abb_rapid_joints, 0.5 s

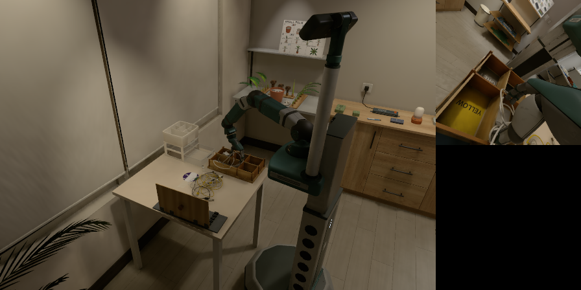R joints 20 74 66 72 168, 528 -175 88, 11 9 -99, -98 18 -9, 68, tips 15 5 124, 24 88 125, 7 88 125. Torso joints 757. Base. Camera -329 1239 1151, 50 -70 -51, -82 -58 0
MoveAbsJ [19.6,74.4,65.8,71.9,168.2], vmax, fine, tool0;
g_MoveTo 67.8;
Set_thumb [14.8,5.1,123.8];
Set_index [23.8,87.9,125.4];
Set_middle [6.7,87.9,125.4];
Set_torso [756.6];
Set_base [0.0,0.0,0.0];

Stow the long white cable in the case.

MoveAbsJ [19.7,68.3,70.0,73.8,168.1], vmax, fine, tool0;
g_MoveTo 67.6;
Set_thumb [15.3,5.5,124.5];
Set_index [23.7,88.5,125.4];
Set_middle [6.6,87.6,125.4];
Set_base [0.1,0.0,0.0];
